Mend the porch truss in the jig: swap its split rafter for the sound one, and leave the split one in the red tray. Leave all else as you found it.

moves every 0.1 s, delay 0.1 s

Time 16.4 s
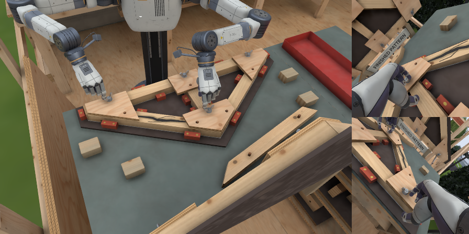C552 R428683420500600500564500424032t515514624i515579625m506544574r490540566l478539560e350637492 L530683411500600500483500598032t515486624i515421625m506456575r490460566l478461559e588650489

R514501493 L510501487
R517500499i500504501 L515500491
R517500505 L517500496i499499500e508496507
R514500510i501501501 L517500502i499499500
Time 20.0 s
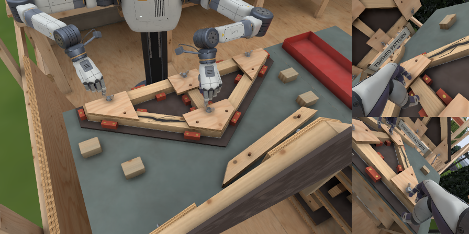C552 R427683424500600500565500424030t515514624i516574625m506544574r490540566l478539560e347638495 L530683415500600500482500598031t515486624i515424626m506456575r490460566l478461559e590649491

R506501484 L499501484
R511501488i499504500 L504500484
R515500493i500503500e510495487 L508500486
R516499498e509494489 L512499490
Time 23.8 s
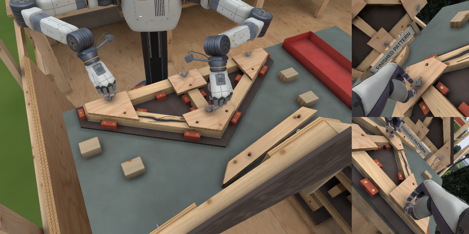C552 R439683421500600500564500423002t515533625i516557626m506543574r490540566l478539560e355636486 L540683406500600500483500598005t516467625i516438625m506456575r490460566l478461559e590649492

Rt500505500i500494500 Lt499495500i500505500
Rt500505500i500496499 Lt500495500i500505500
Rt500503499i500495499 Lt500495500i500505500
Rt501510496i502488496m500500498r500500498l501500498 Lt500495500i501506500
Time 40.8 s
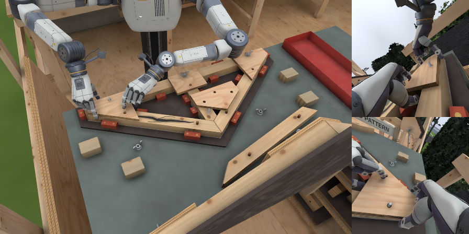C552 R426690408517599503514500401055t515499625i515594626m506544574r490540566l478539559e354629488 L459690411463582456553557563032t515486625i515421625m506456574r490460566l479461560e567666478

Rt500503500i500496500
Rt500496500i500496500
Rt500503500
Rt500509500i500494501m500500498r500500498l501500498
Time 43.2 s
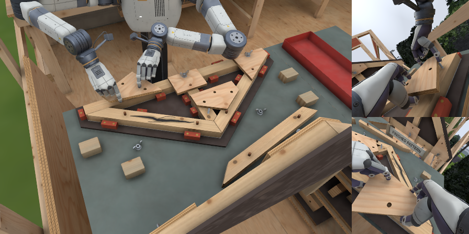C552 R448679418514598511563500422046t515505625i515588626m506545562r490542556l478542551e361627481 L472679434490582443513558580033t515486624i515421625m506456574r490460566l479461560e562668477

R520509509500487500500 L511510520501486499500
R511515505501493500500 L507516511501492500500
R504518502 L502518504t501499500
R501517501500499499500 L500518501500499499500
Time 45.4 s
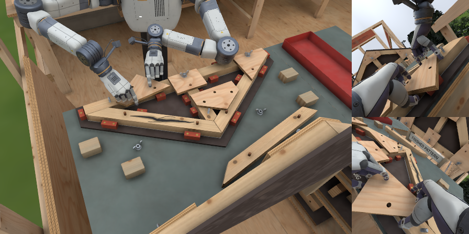C552 R455687422511598513575501434059t515496624i515597626m506544573r490541564l479539558e364631478 L478690444500582443500557582032t515486625i515421625m506456574r490460566l479461560e559675478

R500476500m500500501 L503471505e498486494
R500479500 L501468501e495483492
R500485500 L500475501e495487494
R500492500 L500486500e497494497
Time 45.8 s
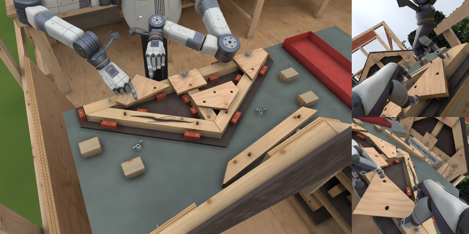C552 R455679422511598513575501434059t515496624i515597626m506544574r490541566l478539559e364628478 L479679446500582443500557582032t515486625i515421625m506456574r490460566l479461560e558670476

Le498497499
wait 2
Lt500501500i500498501m500500501
Lt500506501i501492502m499499512r500501505l500500501
Lt500515501i504483501m498490532r499498527l501502514
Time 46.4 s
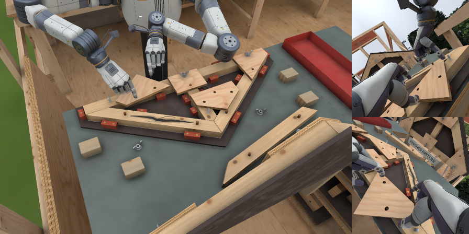C552 R455678422511598513575501434059t515496624i515597626m506544574r490541566l478539559e364628478 L479677445500582443500557582034t515486625i515419626m506457575r490460566l479461560e558670475

Lt500522499i505481499m498461546r496472550l499490538
Lt500520498i505483498m498441537r496443548l493458546
Li503490498m500449517r498443527l491438528
Lm500477502r501466507l495450505
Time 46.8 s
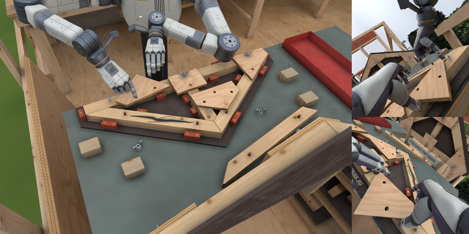C552 R455678422511598513575501434059t515496624i515597626m506544574r490541566l478539559e364628478 L479677445500582443500557582096t515511623i521396625m504403626r486412623l473424610e558670475

Lm500491499r501485498l499473493
Lr500490498l501490495
hold
R497498502500501500500 L500500495502500501500t500490501i500511501m500512500r500510500l500506503
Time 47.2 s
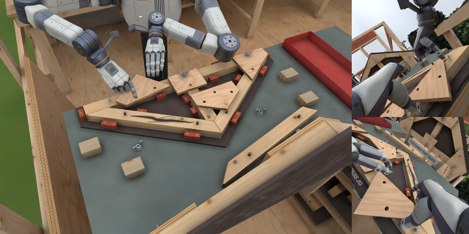C552 R455678422511598513575501434059t515496624i515597626m506544574r490541566l478539559e364628478 L479677445500582443500557582096t515512623i521395624m504394625r487395622l472397603e558670475

R491495506499503501500 L502500486505502502500i500512501m500512500r500512500
R481490511498506502500e485490517 L504500473510504503500t500491501i500506500m500511500r500511500
R473486516498509503500 L505500460514505505500t500494501i500503500l500504502
R467482520497511504500 L506499452517506506500t500491501i500503500r500501500e517492505
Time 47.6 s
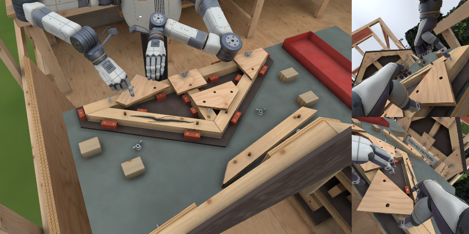C552 R450675424510599511571501429059t515496624i515597626m506544574r490541566l478539559e358625485 L479678438496587451501549587081t515502624i521405625m504407625r487407622l472404606e563669477

R464481521497512504500 L507500447518507506500t500498500i500503500e513490503
R463481522497512504500 L507499446518507507500t500494500i500503500m500502500e506490500
R463481522498512504500 L506500446518507507500t500502500i500499500m501500500e497491496
R464481521498511505500 L506500447518507507500t500502500i500499500m500499500e489489492
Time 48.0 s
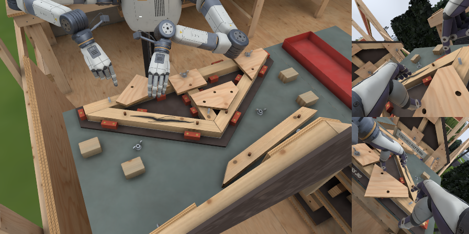C552 R433667434506600504555500417059t515496624i515597626m506544574r490541566l478539559e348624499 L482678415483596480508521597072t515495625i521409625m504409625r487407622l472406607e566665477

R466482520498511505500 L506500448518506506500m500499500
R471484517498509504500 L505503456515505505500
R478488513499507503500 L503508471509504503500
R487493508499504502500 L502509485504502502500
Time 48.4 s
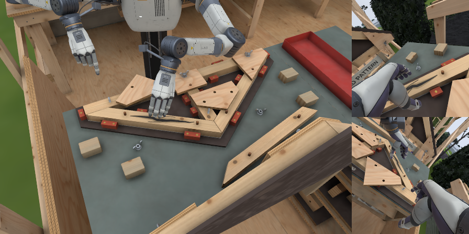C552 R421661441501600501545500410059t515496624i515597626m506544574r490541566l478539559e342626509 L484679399475597502514502599076t515498625i521408625m504408625r487407622l472406607e559661473

R495497503
hold
hold
hold
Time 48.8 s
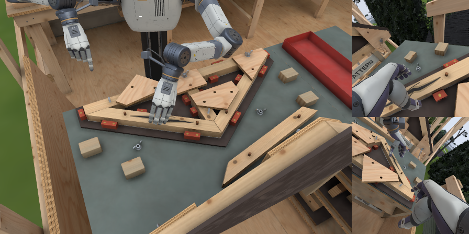C552 R419659442500600500542500409059t515496624i515597626m506544574r490541566l478539559e341627510 L484681397474597504515500599076t515498625i521408625m504408625r487407622l472406607e558662473

L499508499
L500516499
L500521499
L500521499
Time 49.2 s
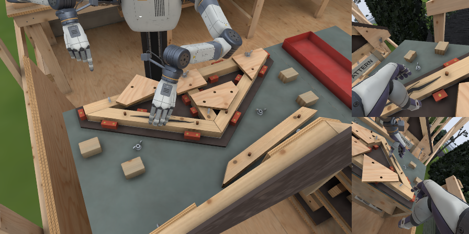C552 R419659442500600500542500409059t515496624i515597626m506544574r490541566l478539559e341627510 L484686396474597504515500599076t515498625i521408625m504408625r487407622l472406607e558665474

L500520500
L500519500
L500516500
L500514500
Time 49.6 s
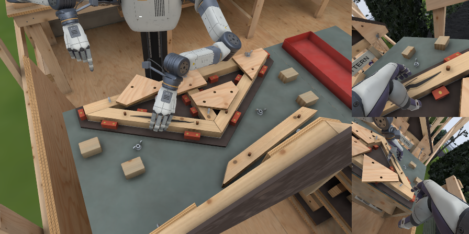C552 R419659442500600500542500409059t515496624i515597626m506544574r490541566l478539559e341627510 L484694396474597504515500599076t515498625i521408625m504408625r487407622l472406607e558669475

L500508500
hold
hold
L500500500
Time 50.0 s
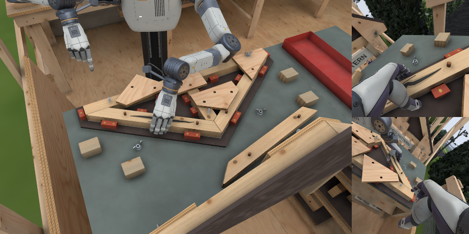C552 R419659442500600500542500409059t515496624i515597626m506544574r490541566l478539559e341627510 L484696396474597503515500599076t515498625i521408625m504408625r487407622l472406607e558670475

Lt500496500i500506500m500506500r500505500l500509502
Lt500490500i500512500m500512500r500511500l500517502
Lt500490500i500512500m500512500r500512500l500516501
Lt500490500i500511500m500512500r500512500l500510500
Lt500491500m500507500r500511500
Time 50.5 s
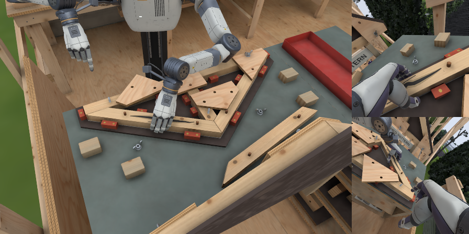C552 R419659442500600500542500409059t515496624i515597626m506544574r490541566l478539559e341627510 L484696396474597504515500599052t515488625i521421626m504421625r487420622l472424609e558670476

Lt500491500i500505500m500505500r500505500l501501500
Lt500501500i500501500m500501500r500502500
Lt501488498i500507499m500504499r500502499l500501500
Lt502475495i500513498m500507498r500504499
Lt503466491i500517496m500510497r501505499l500502500
L500498500
L500491500t503465490i499520495m500512497l501502500
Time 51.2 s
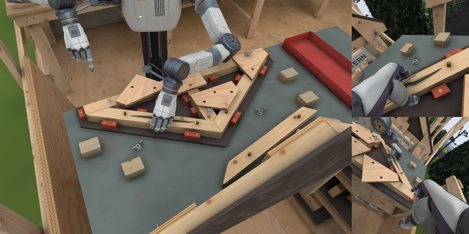C552 R419659442500600500542500409059t515496624i515597626m506544574r490541566l478539559e341627510 L484696396474597504515500599045t515484625i521425625m504425625r487425622l472425609e558670476

L500481500
L500471500t502466490e500483495
L500466501t502469491i500518496m501511497r500504499e500479494
L501456501t502471493i500516497m501510498
